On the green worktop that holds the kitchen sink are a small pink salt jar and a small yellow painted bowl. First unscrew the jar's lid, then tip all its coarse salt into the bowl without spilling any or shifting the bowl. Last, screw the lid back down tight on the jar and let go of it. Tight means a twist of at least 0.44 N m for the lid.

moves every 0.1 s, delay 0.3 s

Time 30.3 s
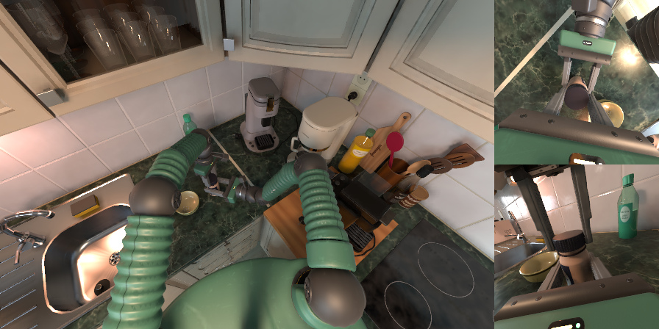C554 R455705370407517532533500595052e548622335 L461693368500600500455500411050e454593296

L500499497499554500500
L500499497500554500500e489507503
L500499497500554500500
L500499497500554500500
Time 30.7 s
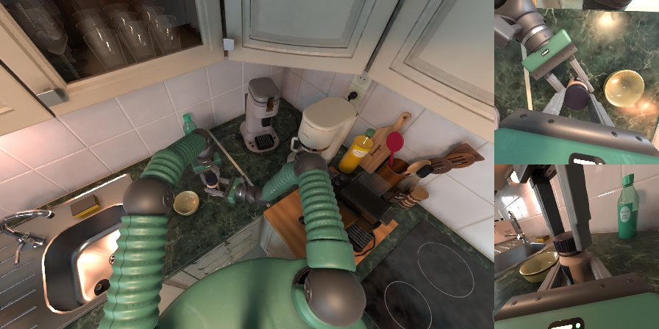C554 R455705370407517532533500595052e548622335 L461693368501600500405501469050e451594296

L500499497500554500500
L500499497500555500500
L499500497500555500500
L499500497500554500500
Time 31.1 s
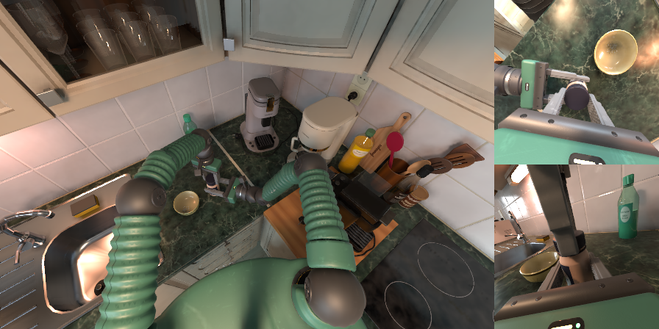C554 R455705370407517532532500595052e548622335 L461694367501600500411500546050e446595296

L499500497500554500500
L499500497500554500500
L499500497500553500500
L499500498500547500500
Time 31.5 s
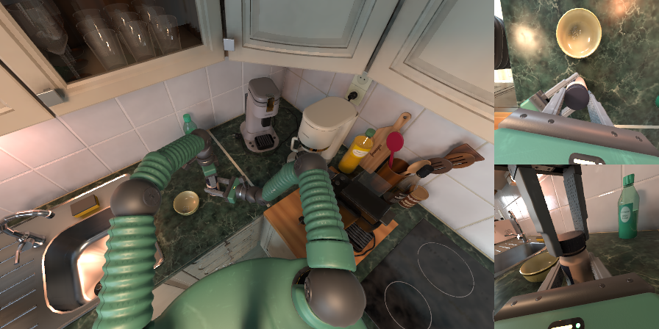C554 R455705370407517532532500595052e548622335 L461694367501600500470500595050e443596296

L499500498500539500500
L499499498500529500500
L499499498500521500500
L499499498500514500500
